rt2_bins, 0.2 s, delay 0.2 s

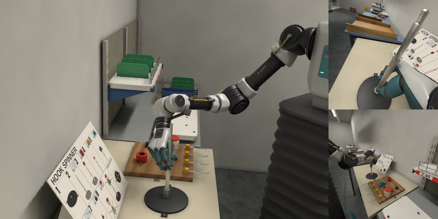R 495 -317 129, -14 33 -93, 92 40 0, 16, tips 16 29 124, 24 59 125, 6 63 125, -11 43 56, -22 42 51. Base. Camera 1223 509 764, -60 -72 -35, -78 62 6

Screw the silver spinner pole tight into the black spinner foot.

0 129 128 128 128 128 173 206 127 128 128 128 128 128 128 128 129 128 127 131 128 126 132 128 128 128
